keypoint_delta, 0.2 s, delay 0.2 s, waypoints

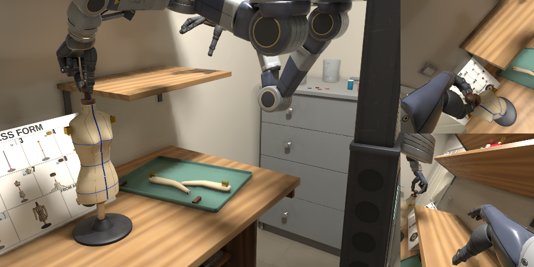R -11 95 1342, -61 74 -27, -74 -66 -13, 96, tips 15 -12 123, 21 106 124, 4 106 125, -13 107 122, -28 104 102. L -280 165 933, 0 100 0, 58 0 -82, 20, tips 16 -28 124, 25 -63 126, 7 -64 125, -10 -43 56, -22 -42 51. Base. Camera 560, -1 30 95, 100 3 0

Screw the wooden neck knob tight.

R502500502500500500500500500 L501500501505499494498500504t500504500i500496500m500496500r500500500l501501501 B500500500
